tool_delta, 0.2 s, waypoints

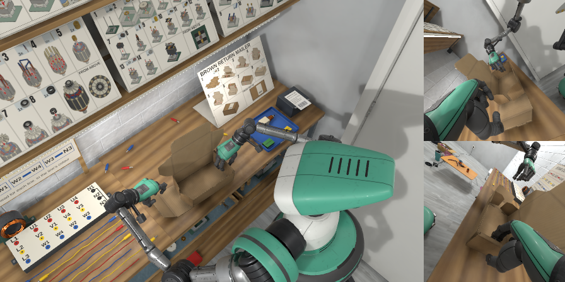R 81 1358 916, -6 100 -1, -85 -5 -53, 26, tips 15 26 125, 24 67 125, 6 67 125, -10 39 70, -22 40 57. L -189 1272 708, 21 95 23, -65 31 -69, 16, tips 17 -25 106, 17 -68 108, 6 -44 74, -10 -40 66, -22 -39 59. Base. Camera 1410, 1 79 61, 100 -1 0

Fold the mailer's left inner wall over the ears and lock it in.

R499493504490501501501t500500501i500500500m500500500r500500497l501499502 L500500501499499500499t501500501i500500500m500500500r500500500l500500500 B500500500
